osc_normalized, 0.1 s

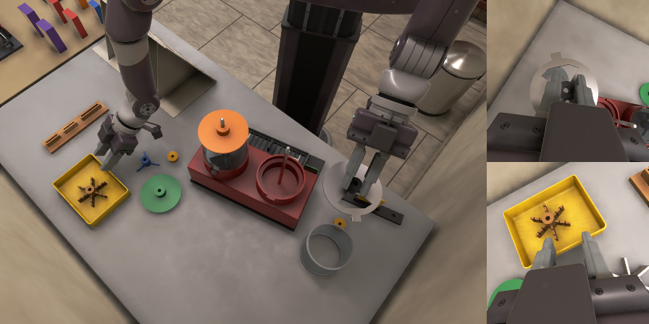R 485 -465 883, 50 -49 -71, -70 -71 -1, 40. L 496 123 1132, 70 -10 -70, -14 -99 0, 21. Base. Camera 756 -5 1667, -42 -12 -90, -27 96 0

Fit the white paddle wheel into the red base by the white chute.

[-0.101, 0.032, -0.002, -0.004, 0.004, -0.114, 0.15, 0.000, 0.000, 0.000, 0.000, 0.000, 0.000, 0.74, 0.000, 0.000, 0.000]
